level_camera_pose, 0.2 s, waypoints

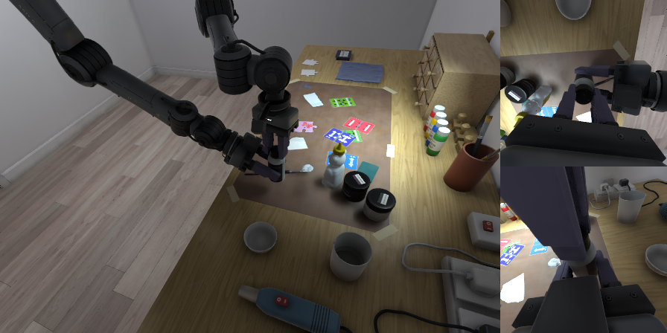R 31 498 487, 85 42 -33, -36 0 -93, 45. L 28 431 487, 1 100 -1, -81 1 58, 30. Base. Camera 581, -6 70 71, 100 9 0
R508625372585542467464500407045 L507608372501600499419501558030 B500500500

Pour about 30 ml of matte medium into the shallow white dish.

R508625371584542467463500407035 L507607372501600501401501515021
